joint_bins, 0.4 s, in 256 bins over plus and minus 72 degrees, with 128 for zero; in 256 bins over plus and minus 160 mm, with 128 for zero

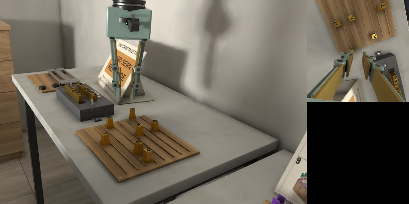R joints -12 48 94 1 39 128, 844 176 93, -1 1 -100, -89 46 2, 28. Torso joints 148. Camera 450 -512 369, 55 75 -36, 82 -57 6

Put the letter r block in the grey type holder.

130 130 126 128 128 133 41 128
